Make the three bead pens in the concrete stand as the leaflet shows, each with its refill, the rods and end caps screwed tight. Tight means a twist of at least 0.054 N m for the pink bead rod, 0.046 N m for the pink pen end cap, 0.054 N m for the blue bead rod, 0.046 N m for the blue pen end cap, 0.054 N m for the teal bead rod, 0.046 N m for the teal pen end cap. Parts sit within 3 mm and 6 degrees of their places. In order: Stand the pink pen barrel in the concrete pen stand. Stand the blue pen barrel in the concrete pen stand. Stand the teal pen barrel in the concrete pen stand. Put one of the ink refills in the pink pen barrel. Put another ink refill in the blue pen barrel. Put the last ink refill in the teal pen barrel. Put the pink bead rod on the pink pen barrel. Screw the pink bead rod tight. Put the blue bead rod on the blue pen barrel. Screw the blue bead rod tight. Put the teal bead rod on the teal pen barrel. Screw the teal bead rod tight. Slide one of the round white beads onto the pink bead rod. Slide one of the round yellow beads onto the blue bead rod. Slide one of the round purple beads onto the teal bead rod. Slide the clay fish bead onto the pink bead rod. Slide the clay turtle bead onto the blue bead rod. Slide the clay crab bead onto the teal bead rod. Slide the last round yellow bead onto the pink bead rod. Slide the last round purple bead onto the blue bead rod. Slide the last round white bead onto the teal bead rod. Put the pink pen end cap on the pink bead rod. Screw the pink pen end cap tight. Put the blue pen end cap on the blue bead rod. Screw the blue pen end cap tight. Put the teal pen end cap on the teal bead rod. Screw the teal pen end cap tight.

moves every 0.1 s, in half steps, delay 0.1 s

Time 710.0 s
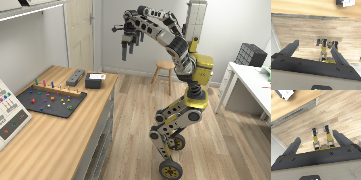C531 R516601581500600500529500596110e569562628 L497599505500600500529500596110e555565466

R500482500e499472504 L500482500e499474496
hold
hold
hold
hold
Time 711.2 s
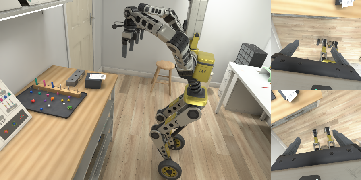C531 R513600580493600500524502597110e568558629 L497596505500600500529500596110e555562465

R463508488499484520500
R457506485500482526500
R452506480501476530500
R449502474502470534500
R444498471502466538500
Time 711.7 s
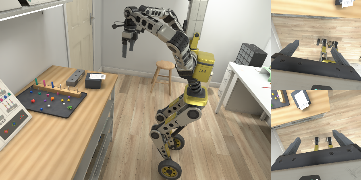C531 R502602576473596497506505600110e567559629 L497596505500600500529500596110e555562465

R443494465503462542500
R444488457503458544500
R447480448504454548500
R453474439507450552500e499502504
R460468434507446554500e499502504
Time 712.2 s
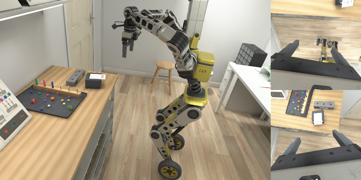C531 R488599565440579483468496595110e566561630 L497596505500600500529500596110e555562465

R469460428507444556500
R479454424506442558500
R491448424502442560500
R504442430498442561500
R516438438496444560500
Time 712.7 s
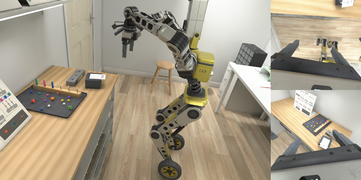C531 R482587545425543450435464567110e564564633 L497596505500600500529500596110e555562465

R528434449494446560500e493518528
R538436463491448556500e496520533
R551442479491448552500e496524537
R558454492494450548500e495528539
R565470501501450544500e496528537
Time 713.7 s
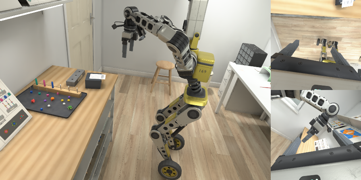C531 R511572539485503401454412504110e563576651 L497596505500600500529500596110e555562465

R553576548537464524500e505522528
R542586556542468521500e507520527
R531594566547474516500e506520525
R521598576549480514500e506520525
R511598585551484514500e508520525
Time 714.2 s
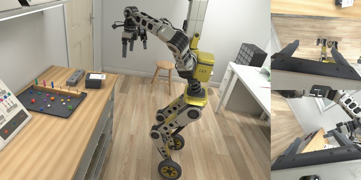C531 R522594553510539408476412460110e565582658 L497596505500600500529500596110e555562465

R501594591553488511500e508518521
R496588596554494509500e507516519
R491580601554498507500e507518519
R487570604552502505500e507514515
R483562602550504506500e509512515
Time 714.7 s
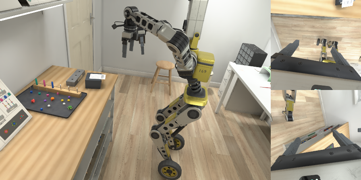C531 R522617579511577437487439422110e567587664 L497596505500600500529500596110e555562465

R483552600547508504500e509512515
R486542598543510505500e509512515
R488534593541510503500e508510513
R488528585537512502500e506508509
R489520577533512503500e506510509
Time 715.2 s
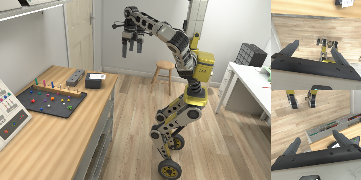C531 R518630605504596472481474405110e569590668 L497596505500600500529500596110e555562465

R491514568529512503500e506510509
R494510560525510502500e505506507
R496508549521508503500e503504506
R497506539516508501500e505502505
R499504529512506500500e503504504
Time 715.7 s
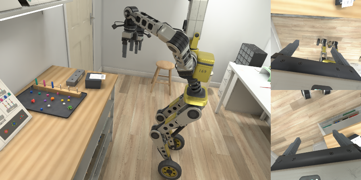C531 R516633621500600495473495404110e571592670 L497596505500600500529500596110e555562465

R499502518508504501500e500504502
R499500508
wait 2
R500500500
hold
R506500509502500500460
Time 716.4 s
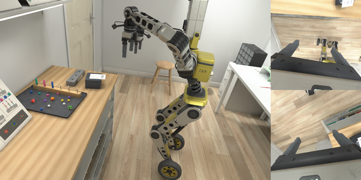C531 R516633625500600500470500405110e571592670 L497596505500600500529500596110e555562465

R516502524502500500460
R530506546500502500460
R542508568500502500460
R553508582
R558508588
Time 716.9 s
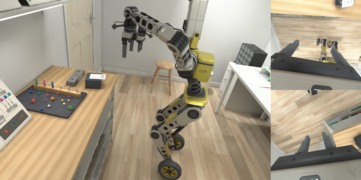C531 R523635636500600500469500405029e582595680 L497596505500600500529500596110e554562465

R558508590
R556510592500502500500
R556510592
R558510592500502498500
R558508592
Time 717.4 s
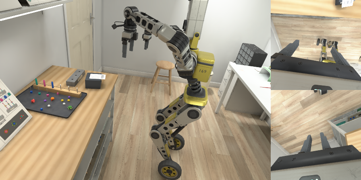C531 R540637663500600500468500405029e605601689 L497596505500600500529500596110e554562465

R558508592
R558510590502502500500
R558510592
R556508592
R556508592500502500500
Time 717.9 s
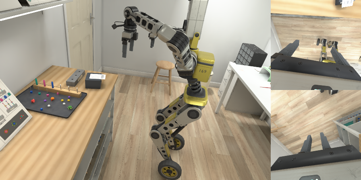C531 R554639685500600500467500406029e624607691 L497596505500600500529500596110e554562465

R558510590
R558510590
R558510592502502500500
R558510592
R556508592
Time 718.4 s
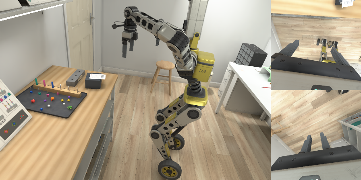C531 R570642709500600500466500406029e636610689 L497596505500600500529500596110e554562465

R556508592
R558510592500502500500
R558510590
R554508588502502500500
R551508585
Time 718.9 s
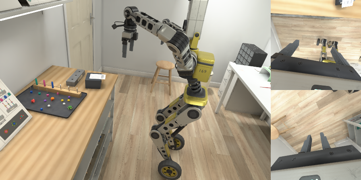C531 R587645736500600500464500407029e637610689 L497596505500600500529500596110e554562465

R543508572
R531506552
R515502530
R506500513
hold
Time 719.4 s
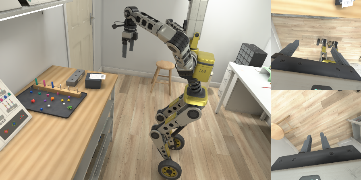C531 R594646748500600500464500407029e633609690 L497596505500600500529500596110e555562465

hold
hold
R498500500500502500500
B500500502
B500500508
B501500518
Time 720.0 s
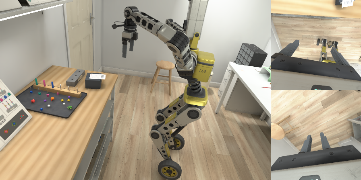C531 R593646748500600500464500407029e632609690 L498596504500600500529500596110e555562465

B502500528
R498500498 B502500537
R498500498 L500500498 B502500545
L502500498 B503500552
R498498500 B504500559
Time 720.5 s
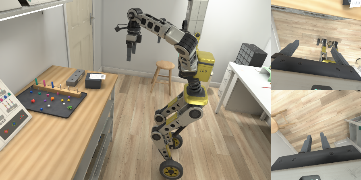C531 R568646743500600500476500403029e612609691 L505596490500600500516500599110e569562457

R496500500500498500500 B504500566
B504501572
L502500498 B504501576
B504500579
B504500582
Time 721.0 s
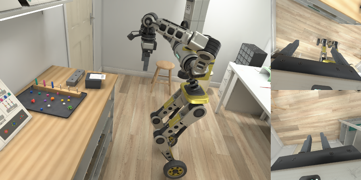C531 R520646725500600500503500400029e575609686 L525596464500600500490500600110e596562449

R500500500 B504500583
B505500583
B505500582
B504501580
B504501576
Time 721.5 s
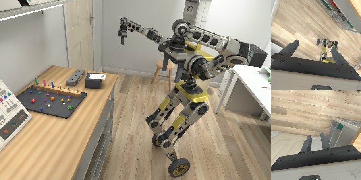C531 R468646685500600500536500407029e536609669 L559596440500600500458500591110e628562449

B504500571
B504500566
B503500560
R502500501 L500500500 B503500554
B502500546
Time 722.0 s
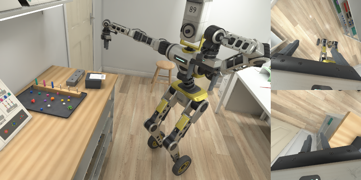C531 R441646647500600500557500418029e511609647 L587596431500600500438500578110e652562455

R500500503 B502500537
L499500501 B502500527
R501500502 B501500518
L497500500 B500500509
R501500504500502500500 B503500504
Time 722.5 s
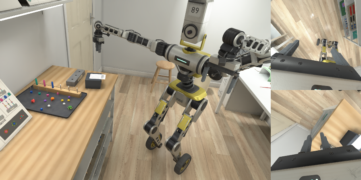C531 R433646631500600500564500423029e503609638 L598597429500600500431500572110e660562459

L498498501 B511500503
R499500498 B522500505
B532501508
B541501511
B549501513
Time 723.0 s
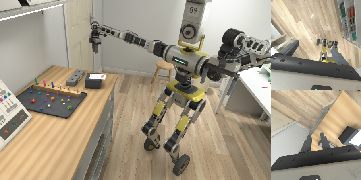C531 R423646619499600500565500424029e492609626 L592596420500600500429500570110e653561452

B556500515
B562501517
B566501518
B568501518
B569501518
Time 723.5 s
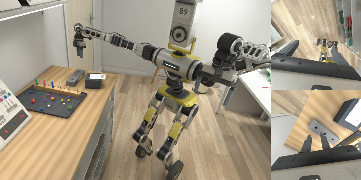C531 R396646584500600500570500428029e465609596 L577596395500600500425500566110e637561431

L500500500 B569501518
B568501518
B564501517
B559501516
B552501514
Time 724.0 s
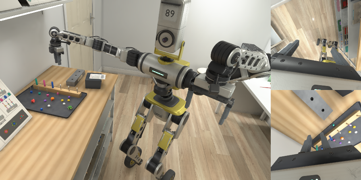C531 R372646548500600500574500433029e438609561 L564596371500600500421500561110e620562408

B545501512
B536500510
B527500507
B516500504
B507500502
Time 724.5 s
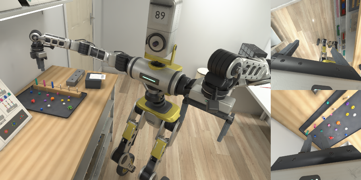C531 R358646525500600500576500435029e425609543 L557596355500600500419500558110e613562396

hold
hold
hold
hold
E498501
E485506
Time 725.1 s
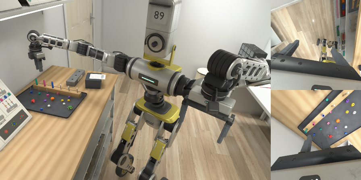C531 R358646524500600500576500436029e425609543 L557596355500600500419500558110e613562396

E460517
E428530
E396544
E369555
E352562
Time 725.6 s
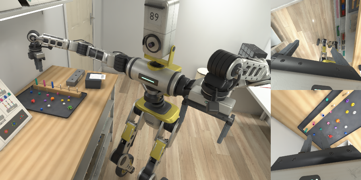C531 R358646524500600500576500436029e425609543 L557596355500600500419500558110e613562396

E346564
E351562
E366556
E390546
E423532
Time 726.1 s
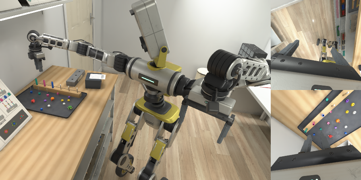C531 R358646524500600500576500436029e425609543 L557596355500600500419500558110e613562396

hold
hold
hold
hold
hold
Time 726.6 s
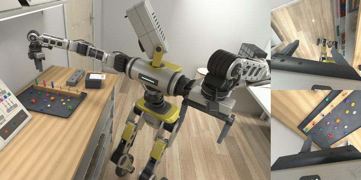C531 R358646524500600500576500436029e425609543 L557596355500600500419500558110e613562396

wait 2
R501516506
R505536511500502500500
R506556519
R507564521500502500500
R506556519
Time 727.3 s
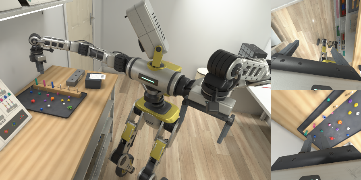C531 R359654527500600500576501435029e428611547 L557596355500600500419500558110e613562396

R505540513
R502520508
R500508502500502500500
hold
hold
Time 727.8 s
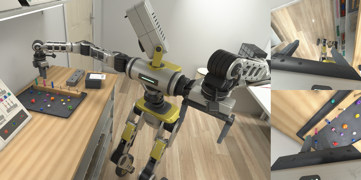C531 R360662529500600500575501434029e429611549 L557596355500600500419500558110e613562396

hold
R500514500
R500530498
R500540500
R500540500
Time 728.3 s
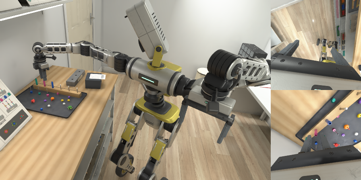C531 R360668529500600501575500434029e429611549 L557596355500600500419500558110e613562396

R500534500
R500526500
R500514500
hold
hold
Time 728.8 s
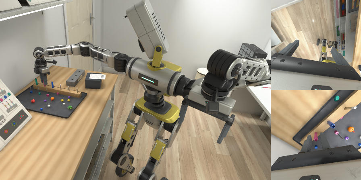C531 R359673529500600500575501434029e429612549 L557596355500600500419500558110e613562396

hold
R500500500500500500479
hold
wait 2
R500488500
R500468500500500500497
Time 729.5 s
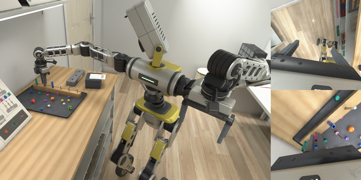C531 R360673529500600501575501434011e429612549 L557596355500600500419500558110e613562396

R502446502
R507426505
R525432519
R550456540500502498500
R573482557e561508570
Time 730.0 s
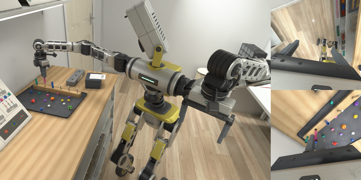C531 R363658532500600500575501434011e434611555 L557596355500600500419500558110e612562396

R585498565500502500500e577512577
R587504568500504500500e586512571 Le500502500
R590504570e590508561
R589506568500504498500e588510552
R585508565
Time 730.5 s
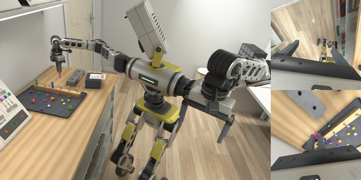C531 R386657549499600501573501432011e456613572 L557596355500600500419500558110e613561396

R565512551
R537520528
R515520511
R505510503
hold
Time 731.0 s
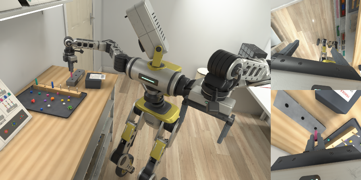C531 R397661558500600500573500431011e467614577 L557596355500600500419500558110e613562396

hold
R500500500500502500500
hold
hold
R501510504
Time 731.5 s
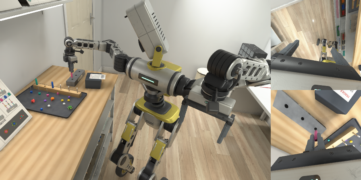C531 R398661558500600500572500431011e467614577 L557596355500600500419500558110e613562396

R501520506
R501524506
R500524502e502514500
R500530500
R500536498
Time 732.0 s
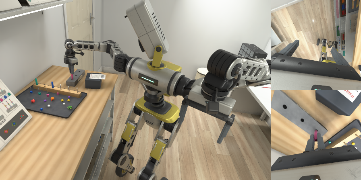C531 R398667559500600500572500430011e468617577 L557596355500600500419500558110e613561396

R500534500
R500524500
R500512500
hold
hold
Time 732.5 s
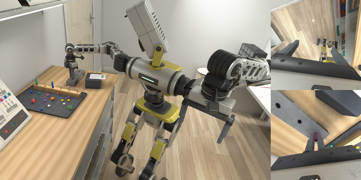C531 R398672559500600500572500430011e468617577 L557596355500600500419500558110e613561396

R500502500500500500519
hold
hold
hold
R500496500
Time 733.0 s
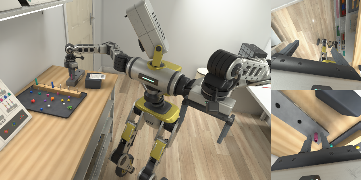C531 R398673559500600500572500430030e468617577 L557596355500600500419500558110e613561396

R500480500
R498460498
R491442490e487492497
R484436477
R467456454500498500500
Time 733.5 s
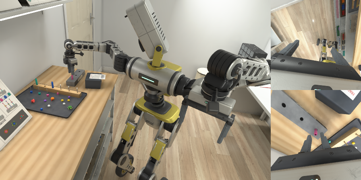C531 R396661557500600500572500430030e465615576 L557596355500600500419500558110e613562396

R449484432500496500500
R438504416e424496464
R436510410500498500500e418498455
R439510413500496500500e423496452
R445510420e431494450
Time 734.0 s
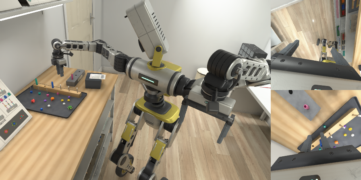C531 R381661536500600500574500433030e446613566 L557596355500600500419500558110e612562396

R455508438e449496458
R470504458e467498471
R485502479
hold
hold
